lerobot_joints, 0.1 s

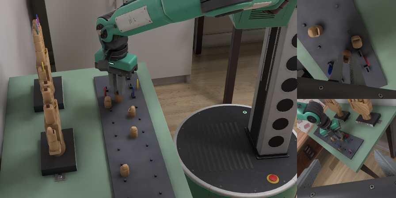R joints 89 44 -74 134 -104 50 -125, 457 8 261, 31 77 -55, 75 -56 -36, 110. L joints -54 130 34 115 102 -58 -71, 513 318 39, 0 0 -100, 85 -52 0, 14. Torso joints 549. Base. Camera 515 1314 787, -7 -78 -62, -100 9 0
{"right_j1.pos": 89.1, "right_j2.pos": 44.3, "right_j3.pos": -74.2, "right_j4.pos": 133.7, "right_j5.pos": -104.5, "right_j6.pos": 49.6, "right_j7.pos": -125.4, "right_grip.pos": 100, "left_j1.pos": -53.9, "left_j2.pos": 130.1, "left_j3.pos": 34.3, "left_j4.pos": 115.0, "left_j5.pos": 101.5, "left_j6.pos": -57.6, "left_j7.pos": -70.8, "left_grip.pos": 13, "t1.pos": 549.3, "forward.pos": 0.0, "left.pos": 0.0, "turn_left.pos": 0.0}

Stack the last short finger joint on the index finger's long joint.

{"right_j1.pos": 89.1, "right_j2.pos": 44.3, "right_j3.pos": -74.2, "right_j4.pos": 133.6, "right_j5.pos": -104.5, "right_j6.pos": 49.6, "right_j7.pos": -125.4, "right_grip.pos": 100, "left_j1.pos": -53.8, "left_j2.pos": 130.0, "left_j3.pos": 34.2, "left_j4.pos": 115.2, "left_j5.pos": 101.2, "left_j6.pos": -57.4, "left_j7.pos": -70.6, "left_grip.pos": 13, "t1.pos": 549.3, "forward.pos": 0.0, "left.pos": 0.0, "turn_left.pos": 0.0}
